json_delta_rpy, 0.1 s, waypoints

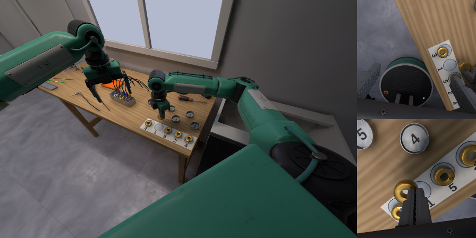R 559 -174 76, -1 0 -100, -100 -10 1, 1. L 614 0 241, 0 0 -100, 0 -100 0, 110. Camera 125 -38 553, 58 -32 -75, -48 -88 0

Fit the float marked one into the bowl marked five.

{"right": {"position": {"x": 40.0, "y": -54.6, "z": 1.9}, "rotation": {"roll": 0.0, "pitch": -0.1, "yaw": 0.0}, "grip": 0.00}, "left": {"position": {"x": 0.1, "y": -0.5, "z": -0.1}, "rotation": {"roll": 0.0, "pitch": -0.1, "yaw": 0.0}}}
